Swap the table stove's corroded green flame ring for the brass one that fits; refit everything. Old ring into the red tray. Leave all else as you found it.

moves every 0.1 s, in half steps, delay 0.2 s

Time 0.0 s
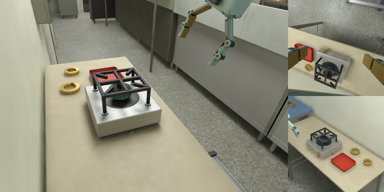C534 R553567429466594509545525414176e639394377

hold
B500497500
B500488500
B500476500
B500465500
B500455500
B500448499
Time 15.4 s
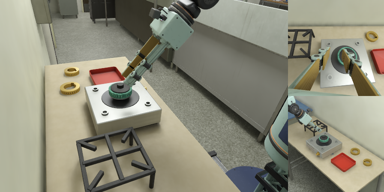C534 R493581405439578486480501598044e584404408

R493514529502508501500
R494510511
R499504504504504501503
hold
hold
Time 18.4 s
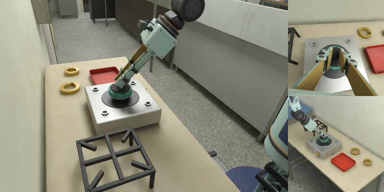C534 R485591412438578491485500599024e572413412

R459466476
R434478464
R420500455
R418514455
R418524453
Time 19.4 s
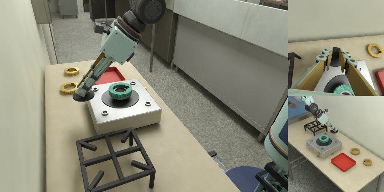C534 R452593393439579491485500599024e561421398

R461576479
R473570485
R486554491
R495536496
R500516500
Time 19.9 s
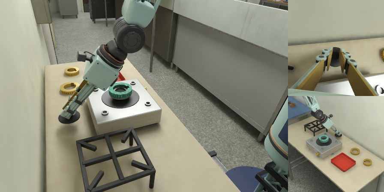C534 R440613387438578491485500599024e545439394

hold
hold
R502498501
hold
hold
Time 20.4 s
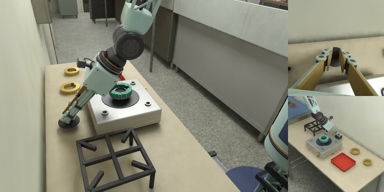C534 R440616387438578491485500599024e542443393

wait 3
R502508501
R502516501
R500516500
R501512498
R501506498
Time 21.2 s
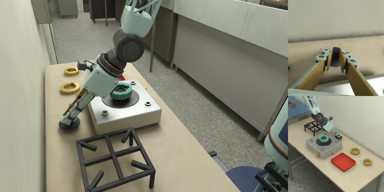C534 R440618387438578491485500599024e541444393

R500502500
hold
hold
R500500500500500500521
hold
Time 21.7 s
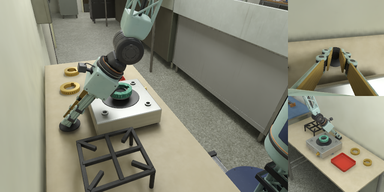C534 R440620386438578491485500599024e540446393

hold
hold
hold
hold
hold
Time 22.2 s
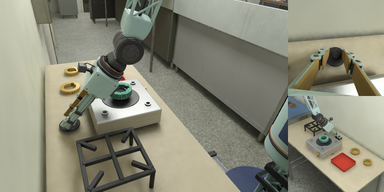C534 R440620386438578491485500599045e540446393

hold
R504484501
R510462501500500500509
R519436506500504500500
R526422510500508500522
R546420519501512498500
R562424528501512498521
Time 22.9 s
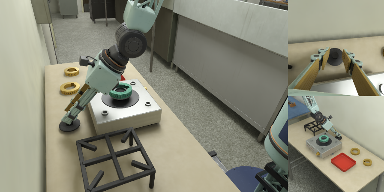C534 R442612387437578491486500599046e545439393

R575436535500512500500
R582448539500512500510
R588460541501510498500
R592466542501508496509
R593472542501510498500
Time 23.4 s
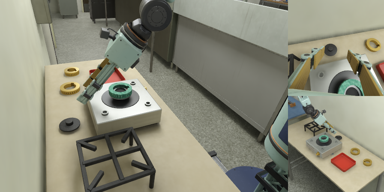C534 R459593395436577498497500600086e562420395

R593480542501510498512
R590492541501510496500
R580504538501512496509
R552514527501510498500
R529520515501508498500
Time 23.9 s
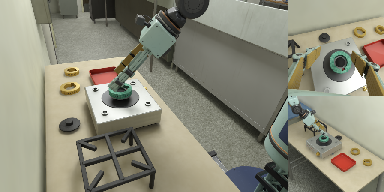C534 R487586407436577504507500600110e577408401

R510516507
hold
hold
hold
hold
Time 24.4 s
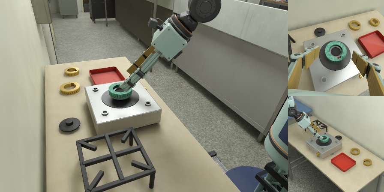C534 R493589410437577507511500599113e575409401

hold
R491510501
R482522503
R473534504
R472534504
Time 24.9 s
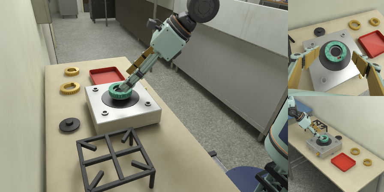C534 R491591410437578507511500599113e573411401

R476530503
R482522503
R491512501
hold
hold
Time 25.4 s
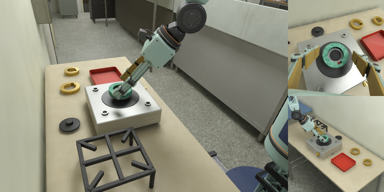C534 R485598411437578507511500599113e565418402

R500500500500500500460
R500500500500500500460
R500500500500500500460
hold
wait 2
R500500500500500500460
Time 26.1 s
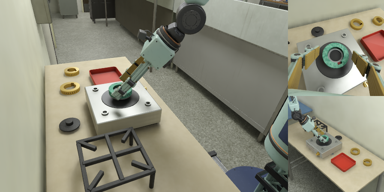C534 R485598411437578507511500599109e565418402

R500500500500500500460
R500500500500500500490
R500500500500500500490
R500500500500500500490
hold
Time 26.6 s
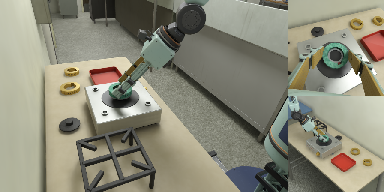C534 R485598411437578507511500599086e565418402

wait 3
R500488500
R499474502
R496458513500502500500
R488452532500504500500
R477470560500504500500
R465488583499504502500
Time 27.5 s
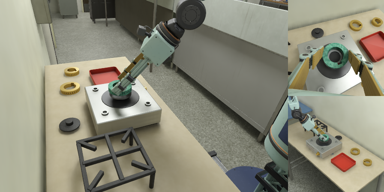C534 R484592413438578508512500599086e571413403

R459506596499504502500
R460514599501506503500
R460522599
R461528595501504503500
R459528594501504503500
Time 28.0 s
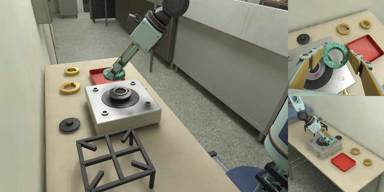C534 R474592437439579509516501599086e569418420

R459530594503504503500
R461532595503506503500
R460534592
R464538585501504503500
R469540572501506503500
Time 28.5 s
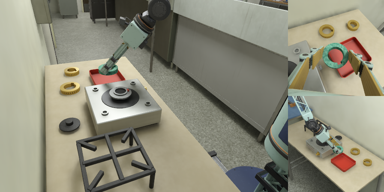C534 R463601463439578511519500598086e562430436

R478536548
R490528524504504501500
R498516508502504501500
hold
hold
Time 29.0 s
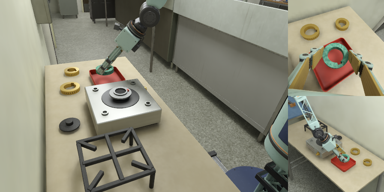C534 R457611478439578514522500598086e557439444

hold
hold
R500498500
R500506500
R500520500
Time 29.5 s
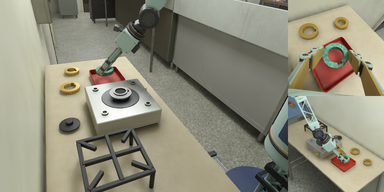C534 R457611477439578514523500597086e556439444

R500532500501500503500
R500540500
R500538500
R500528500
R503514499
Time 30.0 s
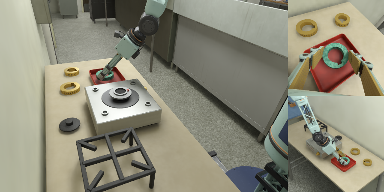C534 R457620477438577514523500597086e552446446

hold
hold
R500500500500500500510
R500500500500500500509
hold
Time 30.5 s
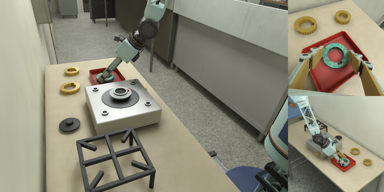C534 R457622477438577514523500597086e551447446

hold
hold
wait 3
R500482500
R500462500500498500500
R499446497500492500500
